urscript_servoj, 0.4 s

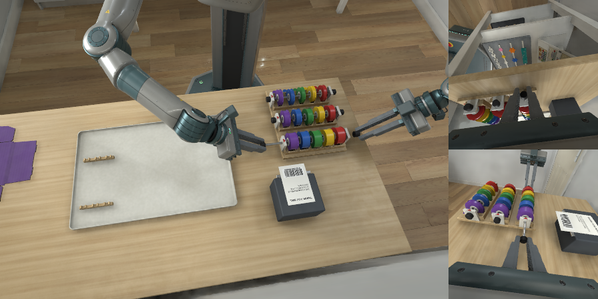R joints 75 3 -87 71 -63 56 -61, 558 253 45, -33 69 -64, 91 42 0, 18. L joints 82 100 -101 98 -46 61 93, 415 558 40, 28 -61 -74, 91 42 0, 19. Torso joints 652. Base. Camera 948 240 786, -42 -11 -90, -29 96 2
servoj([1.3059, 0.0520, -1.5139, 1.2445, -1.0983, 0.9831, -1.0655]) # right
rq_move(219) # right
servoj([1.4239, 1.7529, -1.7661, 1.7095, -0.8014, 1.0576, 1.6170]) # left
rq_move(218) # left
set_torso([0.652])
set_base([0.000, 0.000, 0.0000])

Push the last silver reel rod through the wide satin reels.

servoj([1.3051, 0.0350, -1.5187, 1.2425, -1.1053, 0.9707, -1.0523]) # right
rq_move(254) # right
rq_move(255) # left
set_base([0.000, 0.000, -0.0003])
